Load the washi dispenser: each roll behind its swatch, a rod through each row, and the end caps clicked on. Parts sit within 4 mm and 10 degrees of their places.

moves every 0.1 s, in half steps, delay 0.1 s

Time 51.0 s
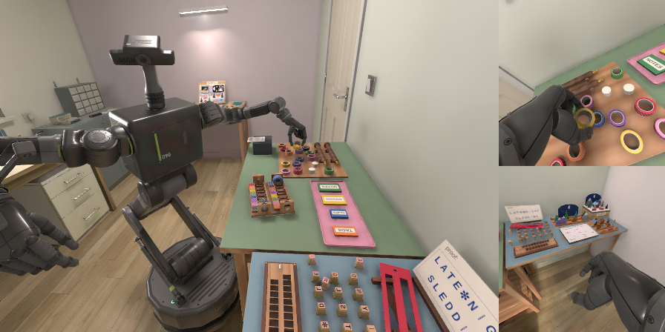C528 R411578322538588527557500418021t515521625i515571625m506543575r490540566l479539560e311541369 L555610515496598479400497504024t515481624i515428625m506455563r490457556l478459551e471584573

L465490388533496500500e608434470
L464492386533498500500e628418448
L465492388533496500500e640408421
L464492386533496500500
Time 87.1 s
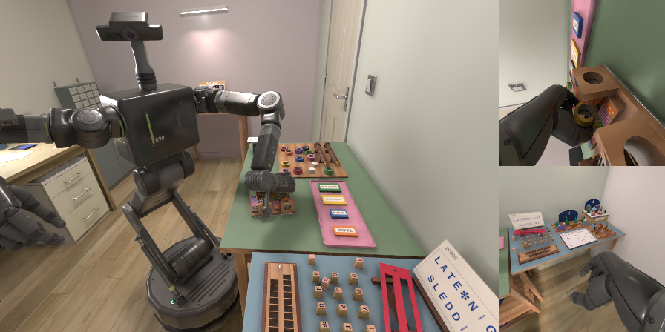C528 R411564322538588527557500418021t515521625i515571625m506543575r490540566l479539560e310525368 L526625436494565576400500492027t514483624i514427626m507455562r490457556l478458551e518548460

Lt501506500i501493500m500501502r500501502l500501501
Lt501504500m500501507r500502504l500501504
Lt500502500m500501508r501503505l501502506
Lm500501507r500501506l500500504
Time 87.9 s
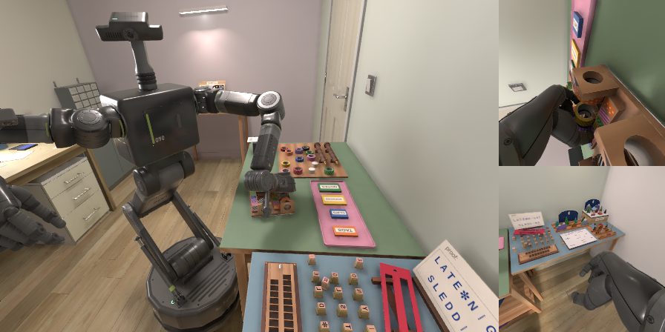C528 R411564322538588527557500418021t515521625i515571625m506543575r490540566l479539560e310525368 L526625436494565576400500492034t515487624i515420626m507457573r490459563l478460557e518548461

L497496502l501500501
L499480503r500501501e497474495
L503460505497500499500r500501501e500448500
L507438519488502500500l500501501e514432529
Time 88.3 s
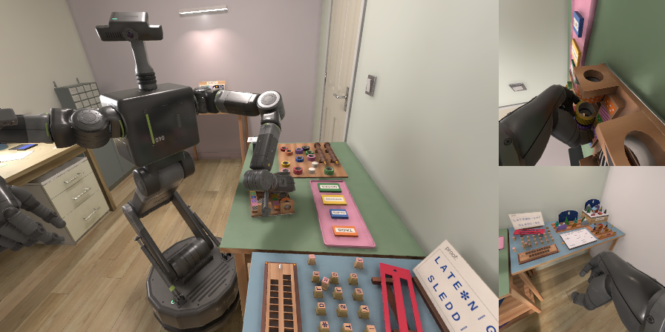C528 R411564322538588527557500418021t515521625i515571625m506543575r490540566l479539560e310525368 L525624436494565576400500492034t515487624i515420626m506457575r490459565l479460559e518547460

L510432539478504502500e531428575
L514442555469506503500
L513466565463506505500
L513486570461506506500
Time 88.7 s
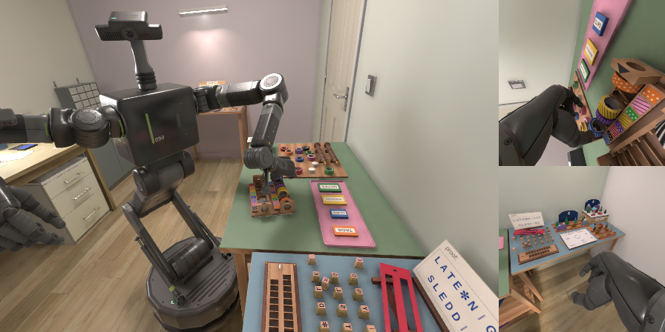C528 R411564322539588527557500418021t515521625i515571625m506543575r490540566l479539560e310524368 L527613442495575566400498495034t515487624i515420626m506457575r490460566l479461559e523533473

L513496565461506506500
L512500564460508504500
L512500564460508504500
L512500564460506504500e482526663
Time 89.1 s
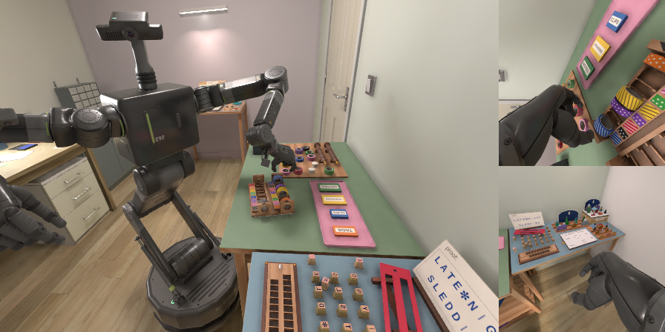C528 R411564322538588527557500418021t515521625i515571625m506543575r490540566l479539560e310525368 L529612454495590543400494501034t515487624i515420626m506457575r490460566l479461559e527530501

L512502564460506504500e466550671
L513502562460506504500e445556672
L513504565460508504500
L513500562460506504500
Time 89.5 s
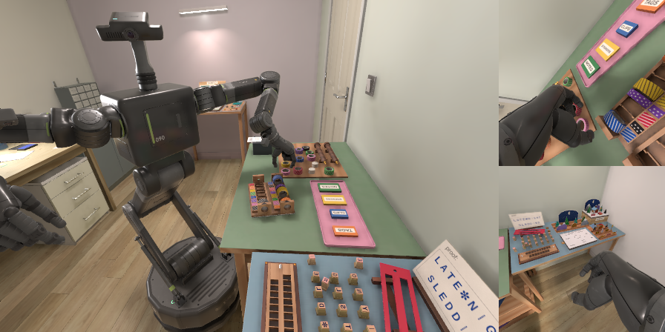C528 R411564322538588527557500418021t515521625i515571625m506543575r490540566l479539560e311525368 L531612466494599516401493508034t515487624i515420626m506457575r490460566l479461559e521538534

L512504564460506504500
L513504562460506504500
L513506562460508504500
L513506562458508505500
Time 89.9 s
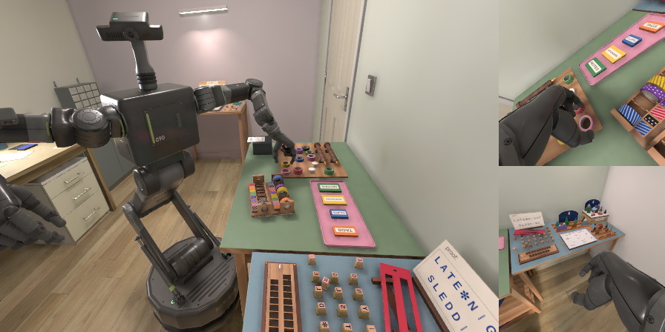C528 R411563322539588527557500418021t515521625i515571625m506543575r490540566l479539560e310525368 L534613479491598485402493516034t515487624i515420626m506457575r490460566l479461559e493549568

L514506564458506505500
L513506562460506504500
L514508560460508504500
L514514553464506504500e449490516
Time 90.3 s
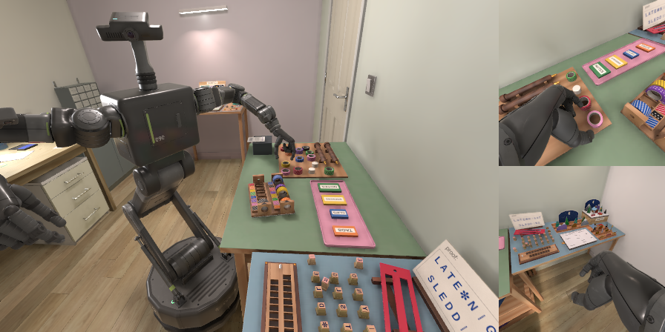C528 R411563322539588527557500418021t515521625i515571625m506543575r490540566l479539560e311525368 L536614489487591461403495522034t515487624i515420626m506457575r490460566l479461559e475552577

L515520550469504503500e461502510
L513528544473504503500e469524508
L512542537479504501500e471554499
L507554526484504501500e475570494
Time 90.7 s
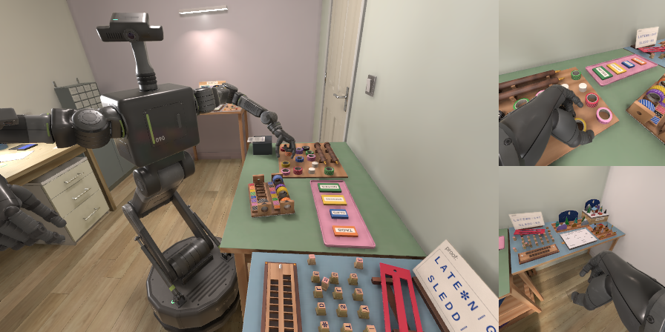C528 R411563322538588527557500418021t515521625i515571625m506543575r490540566l479539560e311525368 L538618499483580443403498526034t515487624i515420626m506457575r490460566l479461559e466553579

L502554511
L500540500
L501522497500500500500
hold
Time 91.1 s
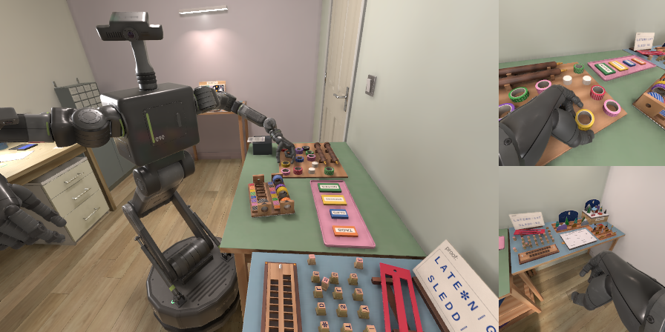C528 R411563322538588527557500418021t515521625i515571625m506543575r490540566l479539560e311525368 L539628503482576437404500528034t515487624i515420626m506457575r490460566l479461559e463563578

hold
hold
hold
hold
L502500496
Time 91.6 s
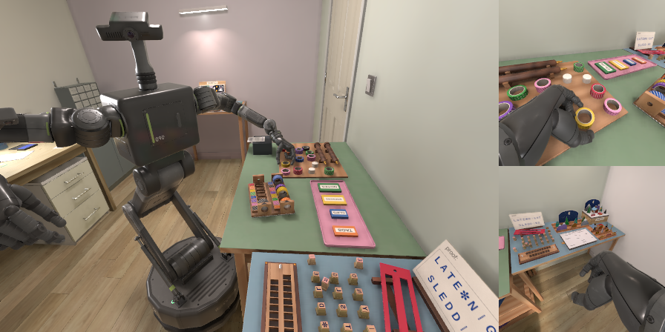C528 R411563322538588527557500418021t515521625i515571625m506543575r490540566l479539560e311525368 L539629503482575437404500527034t515487624i515420626m506457575r490460566l479461559e463564578

hold
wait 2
Lt500496500i499504500
Lt500495500i499505500
Lt500495500i500505500
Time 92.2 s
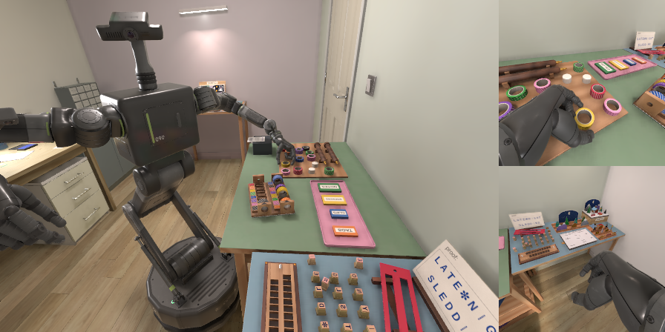C528 R411563322538588527557500418021t515521625i515571625m506543575r490540566l479539560e311525368 L539629502482575437404500527033t515486624i515420626m506457575r490460566l479461559e464564578

Lt500496500i500506500
Lt500496500i500506500
Lt500496500i500506500
Lt500496499i500505499m501500499
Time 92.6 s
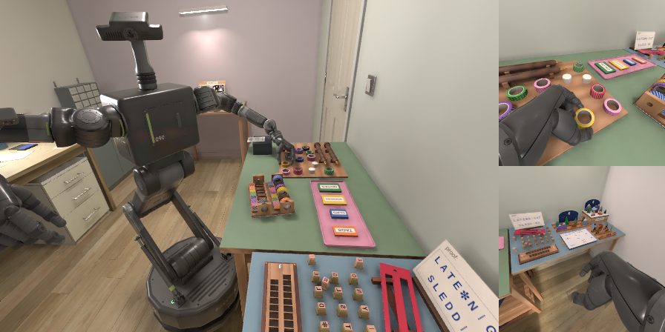C528 R411563322538588527557500418021t515521625i515571625m506543575r490540566l479539560e311525368 L539629502482575437404500527025t515482625i515426626m506457574r490460566l479461559e464564578

Lt501490498i501510498m501500497r500499498l500499498
Lt501484497i502516496r500500497l501500497
Lt501484497m500500497r500500497l501499497
Lt501483496i502516496m500500497r500500497l501499498
Lt501483497m500500497r500500497l501500498
L502494499m500500497r500500497l500500498
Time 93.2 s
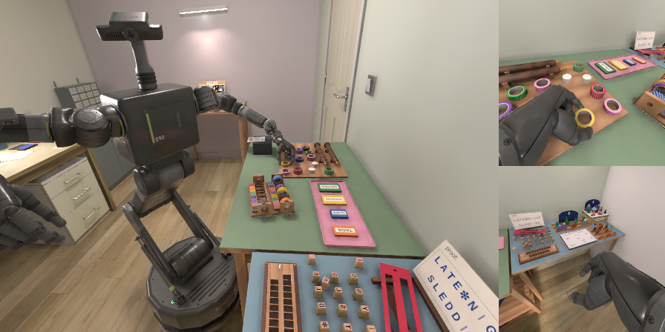C528 R411563322538588527557500418021t515521625i515571625m506543575r490540566l479539560e311525368 L539629502482575437404500527023t515480624i515428625m507457570r490460563l479460556e464564578

L502478499
L498458494504500500500m500500497r500500497l500500498
L490438480512498500500e503438512
Re498500501 L482430464518496498500m500500497r500499497l500499498e513422509
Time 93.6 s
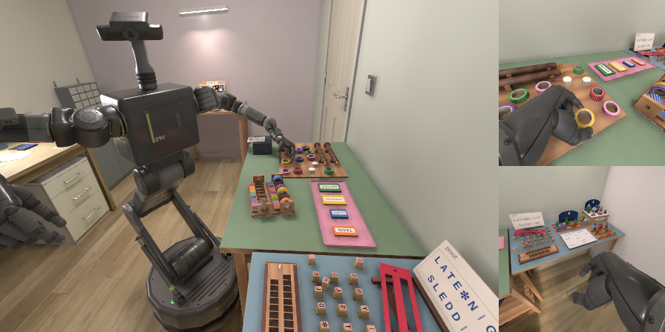C528 R411563322538588527557500418021t515521625i515571625m506543575r490540566l479539560e311525368 L539625502482576437404500527023t515480624i515428625m507457567r490460560l479460554e464561579

L477446456522494498500e523424502
L474468450525496498500e532450494
L475482449527494497500m500499498r499499499l500499499e527486495
L475484445531492497500e539514487
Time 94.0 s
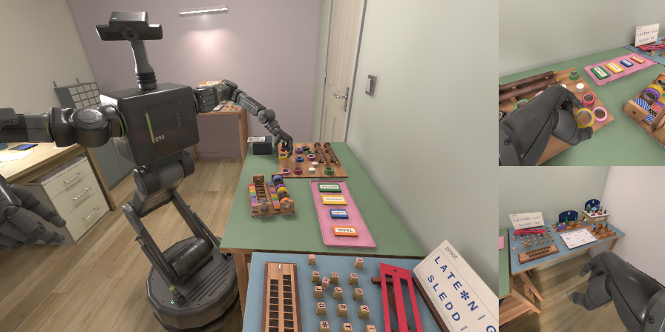C528 R411564322538588527557500418021t515521625i515571625m506543575r490540566l479539560e311525368 L533614494485586451403497524023t515480624i515428625m507457564r490459557l478459552e469547579

L472486440536492496500e565518476
L468486435540490496500m500499500r500498499e597506463
L468486435540490496500e623490439
L467488433540490496500
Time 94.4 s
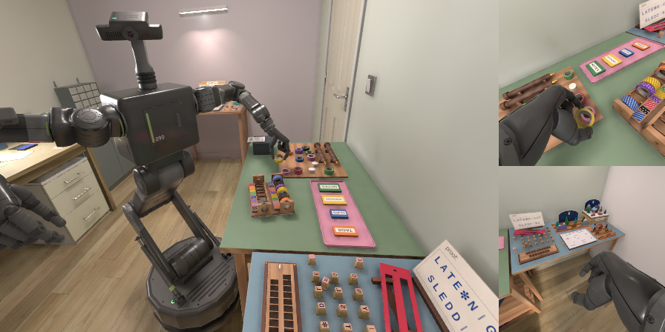C528 R411563322539588527557500418021t515521625i515571625m506543575r490540566l479539560e311525368 L528612484489595470402494518024t515480624i515428625m507455563r490458556l478458551e481549575

L470490434540490496500
L468490435542492495500
L467490436542492495500e631462330
L465490437540492496500e606456315
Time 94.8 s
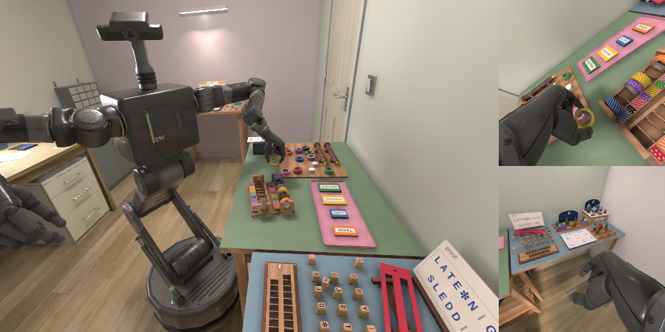C528 R411563322538588527557500418021t515521625i515571625m506543575r490540566l479539560e311525368 L521610471494600497401494510024t515480624i515428625m507455563r490457556l478458551e510544552

L468490438540490496500e577462307
L466490434543490497500e553466303
L464492431543492497500e526458297
L465492432541492498500e497448308
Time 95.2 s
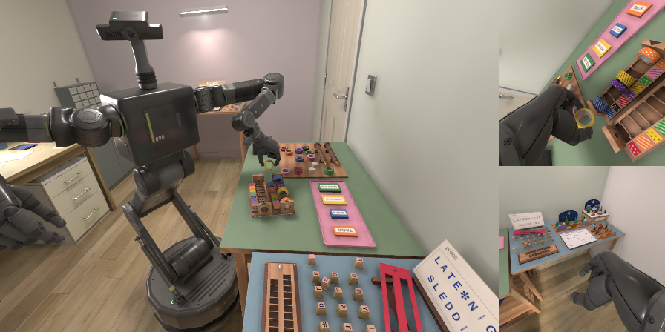C528 R411563322538588527557500418021t515521625i515571625m506543575r490540566l479539560e310525368 L513607458496596528400496501024t515480624i515428625m507455563r490457556l478458551e528534504

L466494434540492496500e476452323
Re498494501 L467504436537492495500e459462337
L468522442534494498500e452480353
L480536465521496499500e466506405
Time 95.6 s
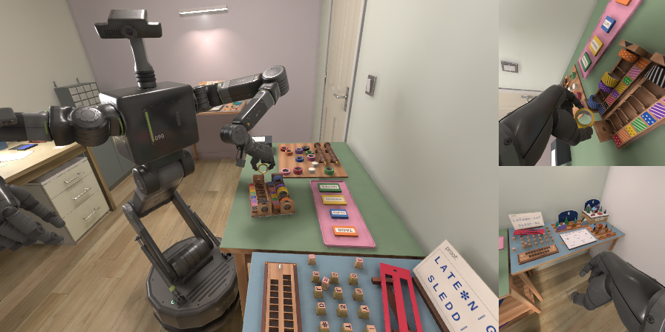C528 R411563322539588527557500418021t515521625i515571625m506543575r490540566l479539560e310524368 L507606447497586550400499495024t515480624i515428625m507455563r490457556l478458551e524527478

Re499496503 L492532484507498500500e481512455
L500524500e496516486
Le497504495
Re499504498
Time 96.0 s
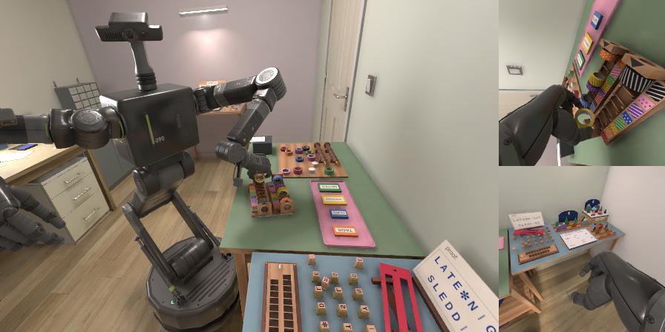C528 R411563322539588527557500418021t515521625i515571625m506543575r490540566l479539560e310524368 L505612442496581559400500493024t515480624i515428625m507455563r490457556l478458551e519529465

hold
hold
hold
hold
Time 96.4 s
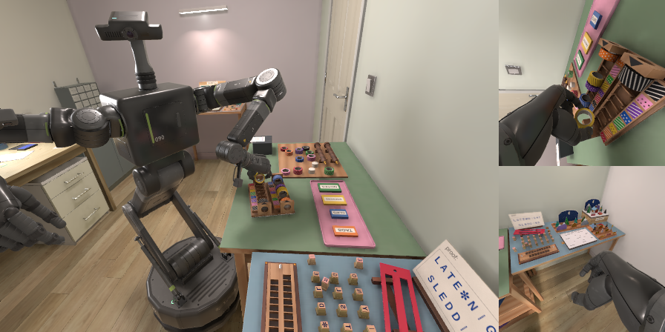C528 R411564322539588527557500418021t515521625i515571625m506543575r490540566l479539560e310525368 L504613442496581558400500493024t515480624i515428625m507455563r490457556l478458551e519529465

hold
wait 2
L499500503
L500500504
hold
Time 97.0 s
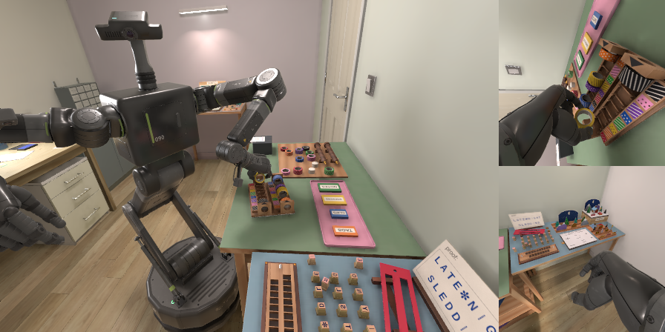C528 R411564322538588527557500418021t515521625i515571625m506543575r490540566l479539560e310525368 L504613442496581558400500493024t515480624i515428625m507455563r490457556l478458551e519529465

hold
hold
L500510500
L500520500502500499500
L500528500
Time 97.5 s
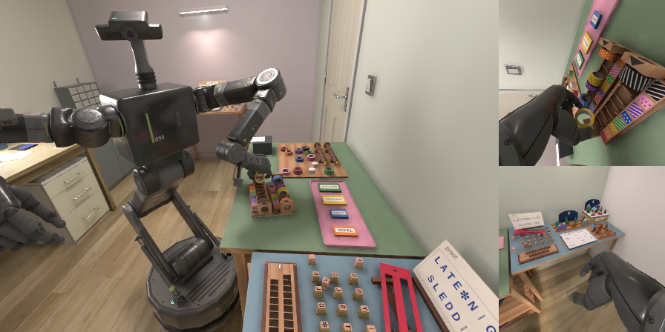C528 R411564322538588527557500418021t515521625i515571625m506543575r490540566l479539560e310525368 L504614442496581558400500493024t515480624i515428625m507455563r490457556l478458551e519530465

L502528499500500500500
L501530502
L501526502
L501518502
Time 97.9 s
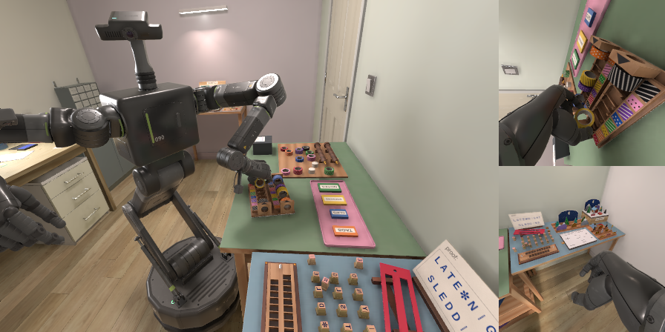C528 R411564322538588527557500418021t515521625i515571625m506543575r490540566l479539560e310525368 L504620442496581559400500493024t515480624i515428625m507455563r490457556l478458551e519535463

L500510500
L500504504
L502502506503500501500
L501502502513500501500
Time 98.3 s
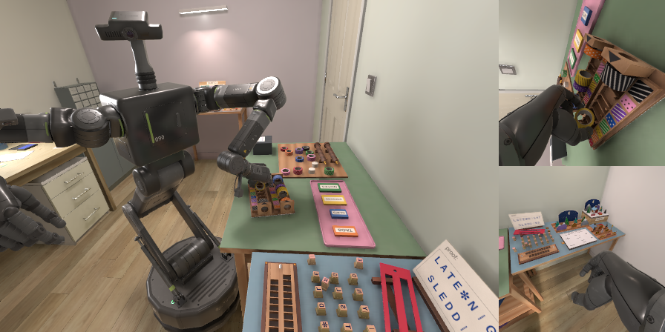C528 R411564322538588527557500418021t515521625i515571625m506543575r490540566l479539560e310525368 L504622442496581559400500493024t515480624i515428625m507455563r490457556l478458551e519536462

L501506497524500501500
L500510493534500502500
L502510492534500502500
L501508494523500502500
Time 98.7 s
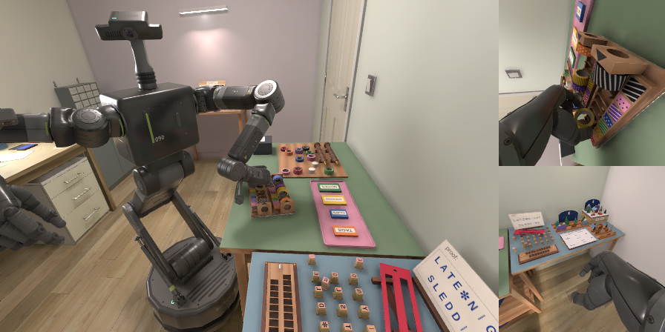C528 R411564322538588527557500418021t515521625i515571625m506543575r490540566l479539560e310525368 L504623442495571570400500493024t515480624i515428625m507455563r490457556l478458551e516539457

L502504499
L502506503497500499500
L500508504
L499504503496500500500
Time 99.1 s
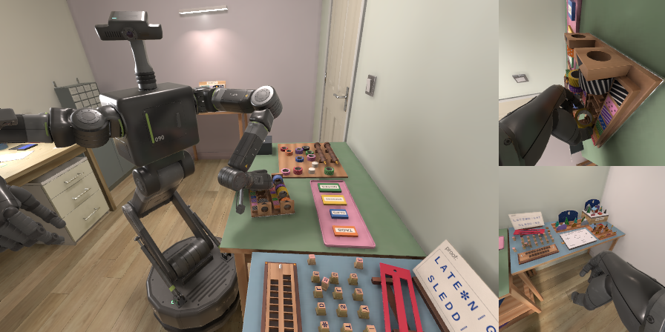C528 R411564322538588527557500418021t515521625i515571625m506543575r490540566l479539560e310525368 L505625441495564576400500493024t515480624i515428625m507455563r490457556l478458551e514542454

L500500500
hold
hold
Lt501491499i501508499
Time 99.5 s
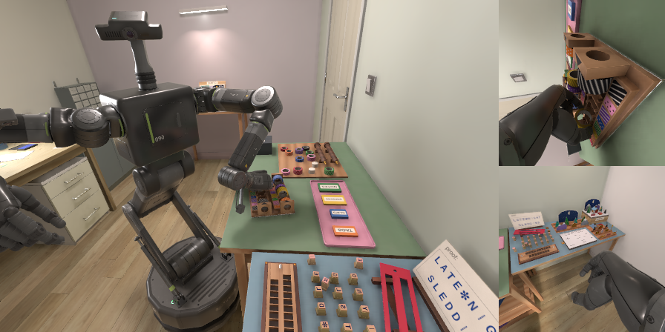C528 R411564322538588527557500418021t515521625i515571625m506543575r490540566l479539560e310525368 L504625441494566575400500493024t515480624i515428625m507455563r490457556l478458551e514543454

Lt501500500i500501500
Lt500501500i500499500
Lt500501500i500498500
Lt500502500i500498500
Lt500502500i500498500
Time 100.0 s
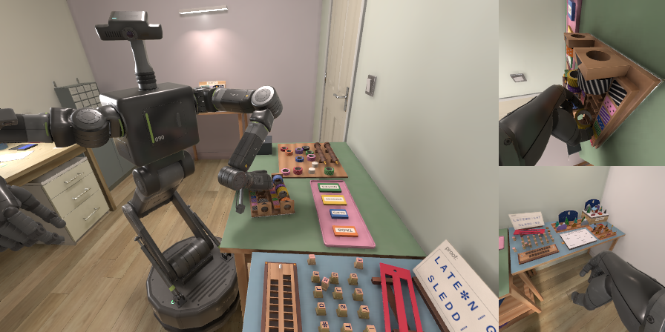C528 R411564322538588527557500418021t515521625i515571625m506543575r490540566l479539560e310525368 L504625441494566575400500493027t515482625i515425625m507455563r490457556l478458551e514543454

Lt500505500i500495500m500501504r500502504l501502502
Li500495500m500501506r500501504l501502503
Lt500503500m500500506r500502507l501502506
Lm500500506
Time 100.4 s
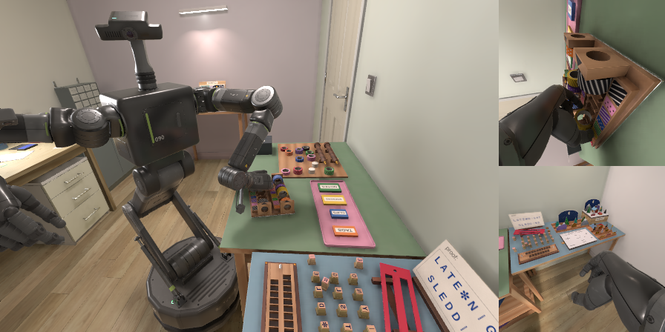C528 R411564322538588527557500418021t515521625i515571625m506543575r490540566l479539560e310525368 L504625441494566575400500493034t515487625i515421625m507456567r490458559l479460554e514543454

Lm500501505r500500504l500501503
Lm500501504r500500502l500500502
L501490502r500500502l500500502e497490495
L501476502
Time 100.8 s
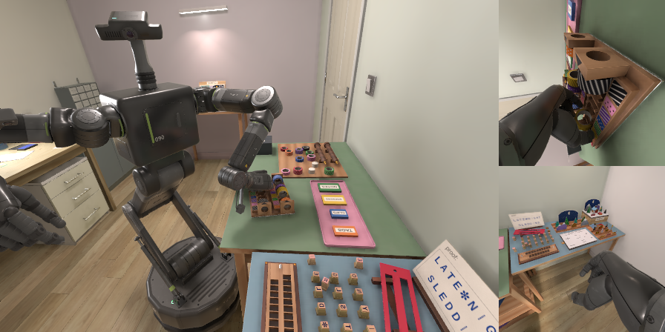C528 R411564322538588527557500418021t515521625i515571625m506543575r490540566l479539560e310525368 L504625441494566575400500493034t515487625i515420625m507457573r490459564l479461558e514543454

L507454507496502500500r500500502
L515432516488504503500
L527432528478508507500
L534452535470510509500
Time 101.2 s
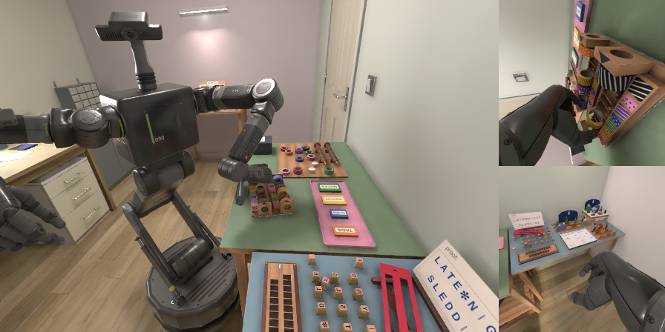C528 R411564322538588527557500418021t515521625i515571625m506543575r490540566l479539560e310525368 L506615443495570571400498495034t515488625i515420625m507457574r490459566l479461559e518531463

L539474539466512510500
L540488541464512511500e530468616
L539496539464514511500e525474626
Re500500500 L538498538463514512500e519492635
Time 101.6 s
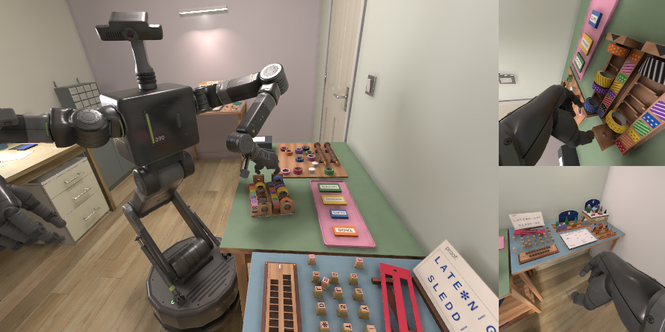C528 R411563322539588527557500418021t515521625i515571625m506543575r490540566l479539560e310525368 L513611449495583556400492503034t515488625i515420625m507457574r490459566l479461559e524525480

L536500539464514511500e515524651
L540494537463512509500e505542665
L537504540464512511500e488556661
L538500538464512511500e467556662
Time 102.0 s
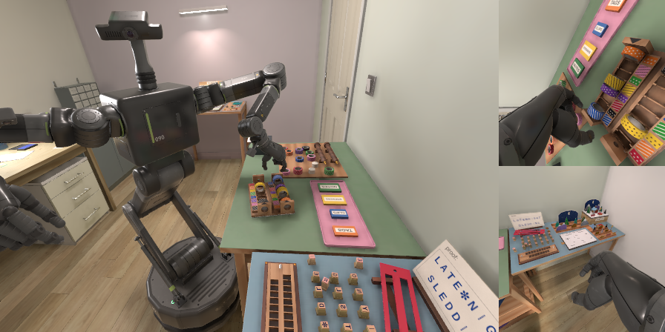C528 R411564322539588527557500418021t515521625i515571625m506543575r490540566l479539560e310525368 L520611455493594534402487515034t515488625i515420625m507457574r490459566l479461559e527528510

L538500538463512509500e451552651
L539502539463512509500
L538502538463512509500
L540502537464512511500
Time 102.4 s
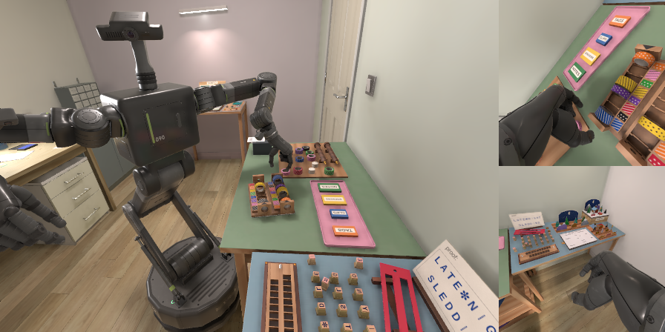C528 R411563322539588527557500418021t515521625i515571625m506543575r490540566l479539560e310525368 L528612462488599510405486528034t515488625i515420625m507457574r490459566l479461559e518539541

L540502537464514511500
L540502537463514512500
L538504535464512511500
L540504537464512511500
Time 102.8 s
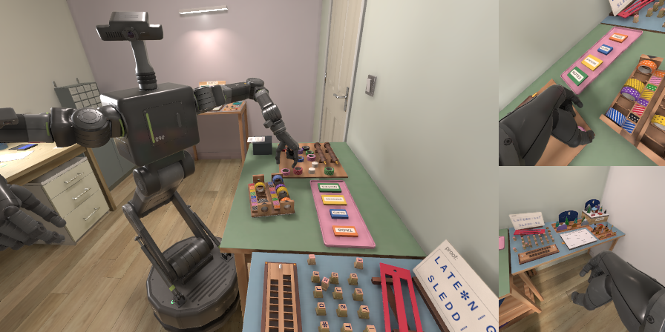C528 R411563322539588527557500418021t515521625i515571625m506543575r490540566l479539560e310525368 L536612470479596483410487541034t515488625i515420625m507457574r490459566l479461559e499547563

L541504535464514511500
L542506537461514510500
L541512535463512509500
L541520535466512510500
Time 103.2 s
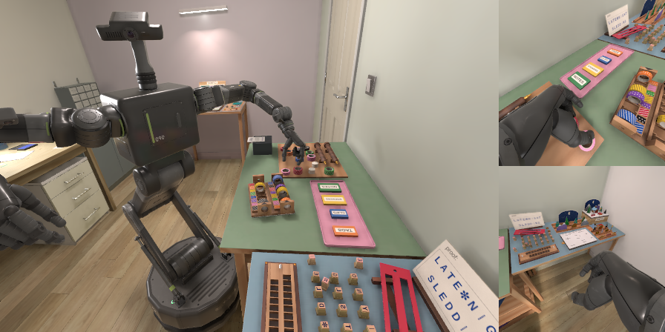C528 R411563322539588527557500418021t515521625i515571625m506543575r490540566l479539560e310525368 L542613475470589465414492551034t515488625i515420625m507457574r490459566l479461559e493549567

L537528529469512508500
L529540520477508505500
L520552513483506503500
L511550507
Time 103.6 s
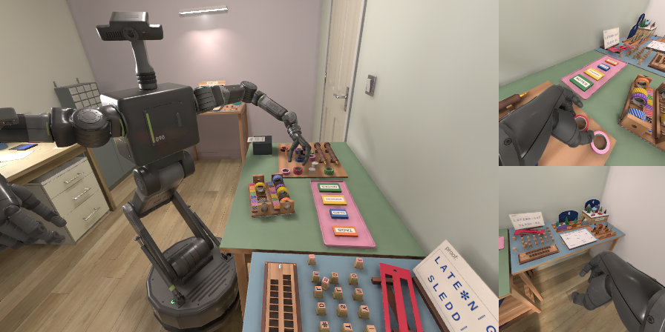C528 R411563322538588527557500418021t515521625i515571625m506543575r490540566l479539560e310525368 L550618481463578450418498558034t515488625i515420625m507457574r490459566l479461559e495550566

L504540502
L499522498
L499508498
hold
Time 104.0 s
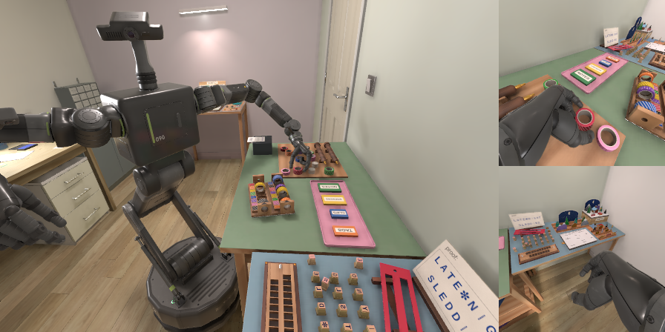C528 R411563322538588527557500418021t515521625i515571625m506543575r490540566l479539560e310525368 L551627482462576447419500559034t515488625i515420625m507457574r490459566l479461559e500548562

hold
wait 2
L501500497
L501500494
hold
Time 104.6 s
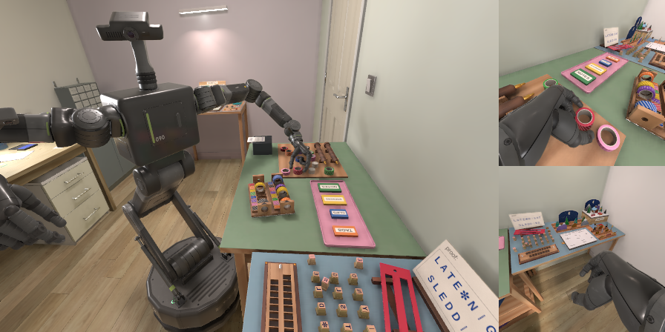C528 R411563322538588527557500418021t515521625i515571625m506543575r490540566l479539560e310525368 L551627482462576447419500559034t515488625i515420625m507457574r490459566l479461559e500548562

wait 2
Lt500497500i500503500
Lt500495500i500505500
Li500505500
Lt500495500i500505500
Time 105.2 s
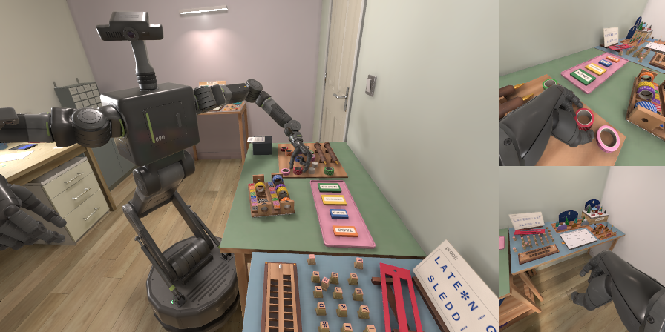C528 R411563322538588527557500418021t515521625i515571625m506543575r490540566l479539560e310525368 L551627482462576448419500559031t515485625i515422625m507457574r490459566l479461559e501548562

Lt500496500i500505500
Lt500496500i500505500
Lt500497499
Lt500491498i501509498m500500498r500500498l500500499
